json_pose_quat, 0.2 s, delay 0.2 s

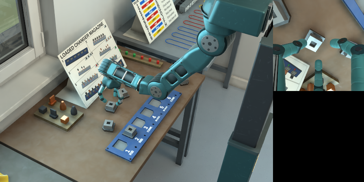R 535 -92 79, -1 0 -100, -21 98 0, 57, tips 0 -37 153, 32 18 153, -32 18 152. Base. Camera -181 1100 1264, 34 -69 -63, -88 -48 5
{"arm": {"position": [0.535, -0.092, 0.079], "rotation": [0.005, 0.106, -0.994, -0.001], "gripper": 0.057, "thumb": [0.000, -0.037, 0.153], "index": [0.032, 0.018, 0.153], "middle": [-0.032, 0.018, 0.152]}, "base": [0.000, 0.000, 0.000]}

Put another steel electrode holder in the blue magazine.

{"arm": {"position": [0.548, -0.099, 0.063], "rotation": [0.001, 0.093, -0.996, 0.001], "index": [0.032, 0.019, 0.153]}}
